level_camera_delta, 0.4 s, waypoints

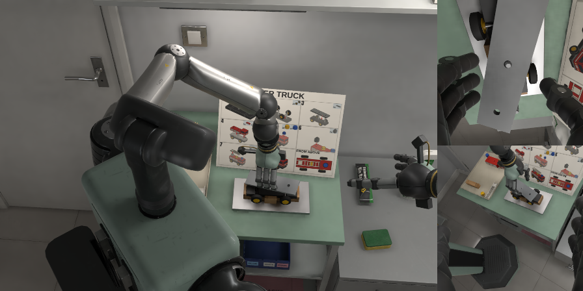R 338 932 679, -51 61 60, 85 24 47, 126, tips 0 -75 145, 23 74 147, 0 74 147, -23 74 147. L 131 1318 967, 12 99 0, 31 -4 95, 64, tips 0 42 145, 23 -40 147, 0 -40 147, -23 -41 147. Base. Camera 1443, -2 77 64, 100 3 0

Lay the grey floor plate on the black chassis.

R499500500500500500500 L493499493510515479504t500502500i500499500m500499500r500499500 B500500500
